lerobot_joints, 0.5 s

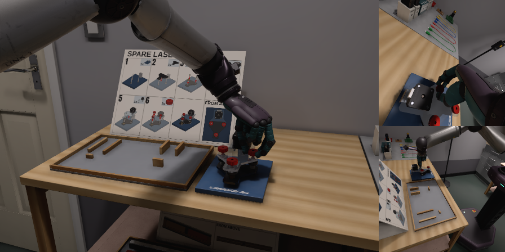R joints 34 67 39 58 101 -73 -73, 663 -291 78, 0 0 -100, -2 -100 0, 15, tips 12 31 124, 25 59 125, 5 62 125, -10 43 56, -22 42 51. Torso joints 724. Camera -26 -503 388, 83 46 -33, 48 -88 -2
{"j1.pos": 34.5, "j2.pos": 67.3, "j3.pos": 39.4, "j4.pos": 57.6, "j5.pos": 101.2, "j6.pos": -72.9, "j7.pos": -73.3, "grip.pos": 15, "thumb_x.pos": 11.6, "thumb_y.pos": 30.5, "thumb_z.pos": 123.8, "index_x.pos": 25.0, "index_y.pos": 59.0, "index_z.pos": 124.9, "middle_x.pos": 5.3, "middle_y.pos": 61.8, "middle_z.pos": 124.7, "ring_x.pos": -10.5, "ring_y.pos": 42.7, "ring_z.pos": 56.0, "little_x.pos": -21.9, "little_y.pos": 41.7, "little_z.pos": 51.0, "t1.pos": 724.1}

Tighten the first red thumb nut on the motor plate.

{"j1.pos": 34.5, "j2.pos": 67.4, "j3.pos": 39.4, "j4.pos": 57.4, "j5.pos": 101.3, "j6.pos": -73.1, "j7.pos": -73.5, "grip.pos": 33, "thumb_x.pos": 13.0, "thumb_y.pos": 21.6, "thumb_z.pos": 124.0, "index_x.pos": 25.2, "index_y.pos": 70.1, "index_z.pos": 125.1, "middle_x.pos": 5.4, "middle_y.pos": 70.3, "middle_z.pos": 125.0, "ring_x.pos": -10.5, "ring_y.pos": 42.7, "ring_z.pos": 59.0, "little_x.pos": -20.9, "little_y.pos": 39.7, "little_z.pos": 53.0, "t1.pos": 724.1}
